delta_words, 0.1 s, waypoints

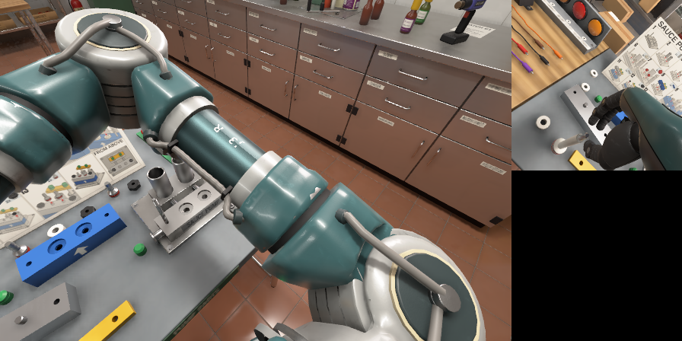R -332 332 -20, 1 100 -2, -87 2 49, 22, tips 15 29 124, 23 66 125, 7 66 125, -10 41 65, -21 39 59. Base. Head -47 49. Camera 1347, 0 75 66, 100 0 0

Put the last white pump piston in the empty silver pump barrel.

R left 1 down 20 away 1 cw 1 open 4t499497500i500501500m500501500r500499501l500500501 B500500500
